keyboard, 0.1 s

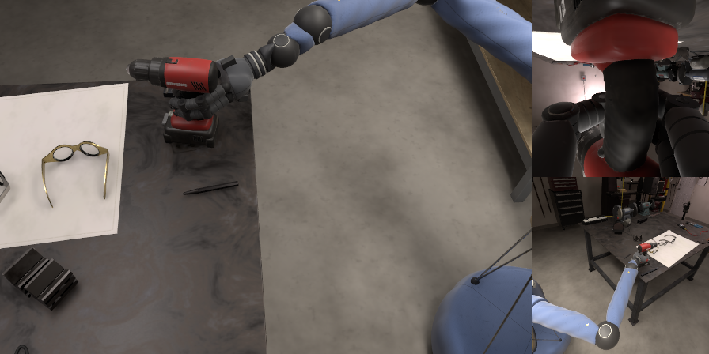R -187 811 784, -87 21 -45, 44 -9 -90, 0, tips 0 -4 173, 15 4 175, -15 4 175. Camera 1822, 0 81 59, 100 -1 0

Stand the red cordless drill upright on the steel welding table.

-
